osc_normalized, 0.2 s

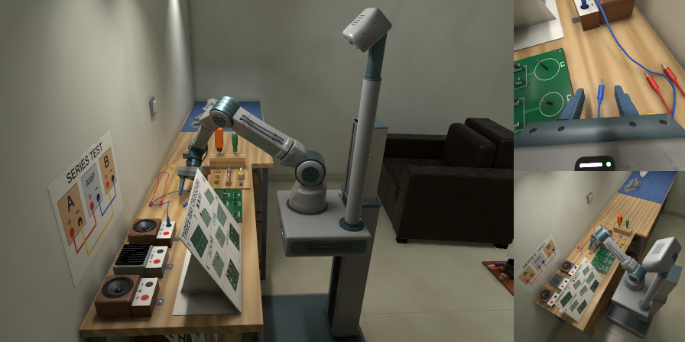R 561 -147 52, 17 69 -70, 97 -24 0, 50. Base. Camera 319 1203 779, -4 -91 -42, -100 4 1

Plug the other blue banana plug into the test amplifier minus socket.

[-0.004, -0.014, -0.069, 0.015, -0.001, -0.003, 0.10, 0.000, 0.000, 0.000]
